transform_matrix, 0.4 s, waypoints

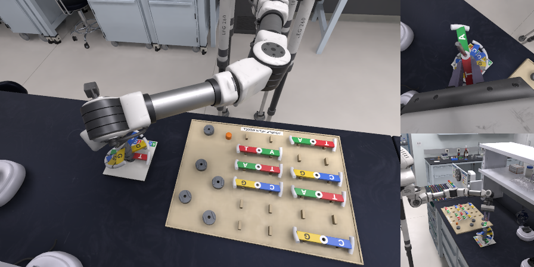R 752 -390 207, -35 -46 -82, -80 61 1, 19. Base. Camera 1009 -79 668, -52 -14 -84, -17 98 -6
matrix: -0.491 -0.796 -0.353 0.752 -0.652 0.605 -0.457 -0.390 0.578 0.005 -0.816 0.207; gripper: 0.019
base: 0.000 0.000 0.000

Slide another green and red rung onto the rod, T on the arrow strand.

matrix: -0.492 -0.796 -0.352 0.753 -0.652 0.605 -0.457 -0.390 0.577 0.005 -0.817 0.147; gripper: 0.009
